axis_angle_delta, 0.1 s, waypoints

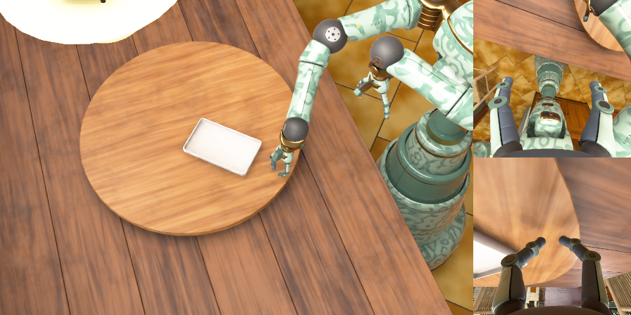R 541 -113 846, 34 4 -94, -12 99 0, 15, tips 0 -13 96, 0 13 97. L 358 -6 1184, 0 0 -100, 0 -100 0, 83, tips 0 50 96, 0 -49 97. Camera 973 506 2318, -21 -43 -88, -86 51 -4

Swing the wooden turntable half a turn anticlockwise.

right position: -0.1 0.0 -1.6; gripper: 1.5; thumb: 0.0 0.0 0.0; index: 0.0 -0.1 0.0
left position: 0.0 -0.1 0.0; rotation: -0.37 -0.93 0.00 0.1
